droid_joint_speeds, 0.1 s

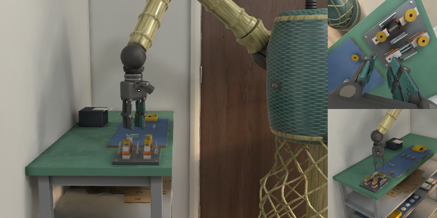R joints 133 7 27 100 -36 -44 117, 749 -52 104, 0 -1 -100, 97 26 0, 36. Torso joints 635. Camera 1219 1398 394, -37 -92 -16, -93 37 0

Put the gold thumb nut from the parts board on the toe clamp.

[-0.08, 0.37, 0.28, 0.22, -0.60, -0.15, -1.52, 0.68, 0.002]
